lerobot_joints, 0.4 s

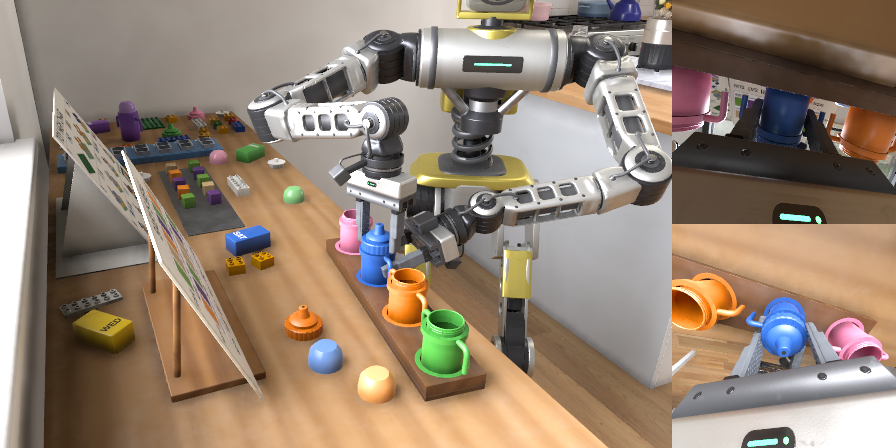R joints 65 45 -64 104 74 -101 89, 443 -203 99, 1 0 -100, -59 -81 0, 58. L joints 58 11 -94 89 -2 -18 -115, 440 -197 55, 40 -86 -32, 91 42 0, 57. Torso joints 388. Base. Camera 1357 -172 543, -90 -10 -42, -12 99 1
{"right_j1.pos": 65.3, "right_j2.pos": 44.8, "right_j3.pos": -64.3, "right_j4.pos": 103.8, "right_j5.pos": 74.2, "right_j6.pos": -101.0, "right_j7.pos": 89.5, "right_grip.pos": 53, "left_j1.pos": 58.1, "left_j2.pos": 10.8, "left_j3.pos": -94.5, "left_j4.pos": 88.6, "left_j5.pos": -1.9, "left_j6.pos": -18.5, "left_j7.pos": -115.0, "left_grip.pos": 52, "t1.pos": 388.4, "forward.pos": 0.0, "left.pos": 0.0, "turn_left.pos": 0.0}

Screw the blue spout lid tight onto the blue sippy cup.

{"right_j1.pos": 65.1, "right_j2.pos": 44.5, "right_j3.pos": -64.1, "right_j4.pos": 103.5, "right_j5.pos": 74.2, "right_j6.pos": -101.3, "right_j7.pos": 92.6, "right_grip.pos": 47, "left_j1.pos": 57.1, "left_j2.pos": 10.6, "left_j3.pos": -93.6, "left_j4.pos": 89.4, "left_j5.pos": -2.8, "left_j6.pos": -21.3, "left_j7.pos": -114.9, "left_grip.pos": 43, "t1.pos": 388.3, "forward.pos": -0.1, "left.pos": 0.0, "turn_left.pos": 0.0}
